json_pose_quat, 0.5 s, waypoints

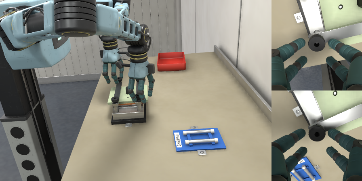R 411 -136 102, 0 0 -100, 40 92 0, 37, tips 19 -26 131, 19 27 131, -19 26 131, -19 -26 131. L 291 51 101, 0 0 -100, -26 -97 0, 38, tips 18 27 131, 19 -27 131, -19 -26 131, -19 26 131. Base. Camera 459 -1001 530, -7 90 -42, 99 4 -9
{"right": {"position": [0.411, -0.136, 0.102], "rotation": [0.000, -0.205, -0.979, -0.001], "gripper": 0.037, "thumb": [0.019, -0.026, 0.131], "index": [0.019, 0.027, 0.131], "middle": [-0.019, 0.026, 0.131], "ring": [-0.019, -0.026, 0.131]}, "left": {"position": [0.291, 0.051, 0.101], "rotation": [0.002, -0.991, 0.131, 0.002], "gripper": 0.038, "thumb": [0.018, 0.027, 0.131], "index": [0.019, -0.027, 0.131], "middle": [-0.019, -0.026, 0.131], "ring": [-0.019, 0.026, 0.131]}, "base": [0.000, 0.000, 0.000]}

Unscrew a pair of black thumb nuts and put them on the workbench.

{"right": {"position": [0.390, -0.147, 0.102], "rotation": [0.000, -0.775, -0.632, -0.001], "index": [0.019, 0.026, 0.131]}, "left": {"position": [0.310, 0.065, 0.101], "rotation": [0.002, -0.688, 0.725, 0.001]}}
